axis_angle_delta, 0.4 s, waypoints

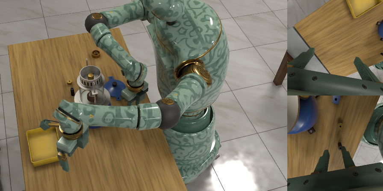R 324 130 106, 0 -1 -100, -88 -48 0, 33. L 606 419 289, -1 -1 -100, -66 -75 2, 110. Base. Camera 636 1118 1361, -22 -62 -75, -96 28 5

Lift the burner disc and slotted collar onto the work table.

right position: 5.6 -1.9 13.3; rotation: 0.01 0.00 1.00 17.8
left position: 0.0 0.0 0.0
base: 0.0 0.0 0.0
